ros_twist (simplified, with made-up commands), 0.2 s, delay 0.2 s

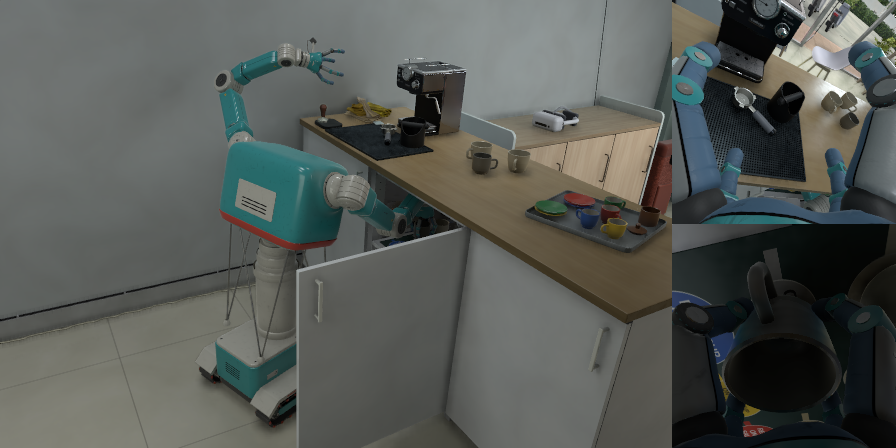R 615 -236 531, 2 0 -100, 25 -97 0, 61, tips 0 -38 123, 36 0 123, 0 36 123, -38 0 123. L 491 162 1167, 84 -48 -24, 10 -31 95, 120, tips 0 67 123, 66 0 123, 0 -66 123, -67 0 123. Base. Camera -1303 -1429 1618, 68 59 -43, 67 -74 3

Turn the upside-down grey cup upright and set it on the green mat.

right_twist: {linear: {x: 0.000, y: 0.001, z: -0.002}, angular: {x: 0.00, y: 0.00, z: 0.00}}
right_gripper: {position: 0.046}
right_thumb: {thumb_x: 0.000, thumb_y: 0.000, thumb_z: 0.000}
right_index: {index_x: 0.000, index_y: 0.000, index_z: 0.000}
right_middle: {middle_x: 0.000, middle_y: 0.000, middle_z: 0.000}
right_ring: {ring_x: 0.000, ring_y: 0.000, ring_z: 0.000}
left_twist: {linear: {x: 0.000, y: 0.000, z: 0.000}, angular: {x: 0.00, y: 0.00, z: 0.00}}
left_gripper: {position: 0.120}
left_thumb: {thumb_x: 0.000, thumb_y: 0.000, thumb_z: 0.000}
left_index: {index_x: 0.000, index_y: 0.000, index_z: 0.000}
left_middle: {middle_x: 0.000, middle_y: 0.000, middle_z: 0.000}
left_ring: {ring_x: 0.000, ring_y: 0.000, ring_z: 0.000}
cmd_vel: {linear: {x: 0.000, y: 0.000}, angular: {z: 0.00}}
